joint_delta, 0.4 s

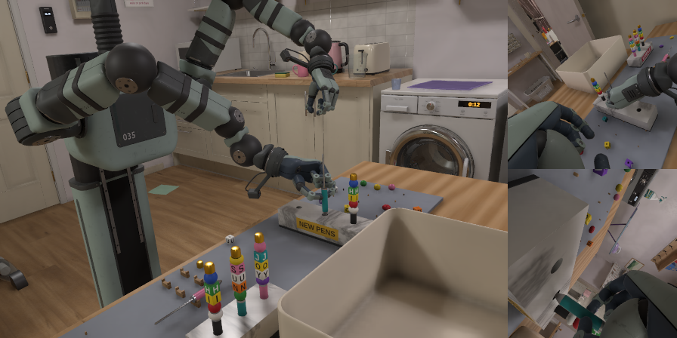R joints 114 -14 49 86 35 45 -84, 606 107 94, 86 -32 -40, 35 94 0, 2, tips 15 28 90, 15 47 92, 5 37 53, -8 36 47. L joints 164 20 -24 107 -37 -35 -23, 468 271 217, -15 -32 -94, -91 42 0, 12, tips 14 -22 91, 14 -57 92, 5 -37 63, -8 -34 56. Torso joints 643. Base. Camera 1002 -510 410, -66 68 -32, 74 67 -8

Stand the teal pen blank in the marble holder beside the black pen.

R451509503485479532457498t501505498i501495497m500500500r500500500 L500500500500500500500501t500500500i500500500m500500500r500500500 B500500500
